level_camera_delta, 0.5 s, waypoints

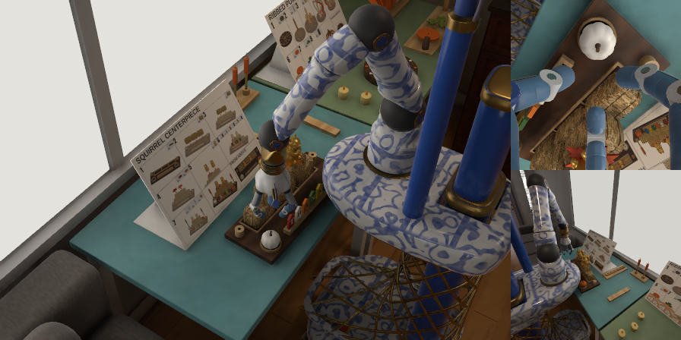R 36 1170 1060, -1 100 0, -89 0 45, 40, tips 0 -29 146, 24 14 146, -24 14 146. Base. Camera 1320, 0 70 72, 100 1 0

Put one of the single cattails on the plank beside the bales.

R504410581500502501488t500507498i493496498m507496498 B500500500
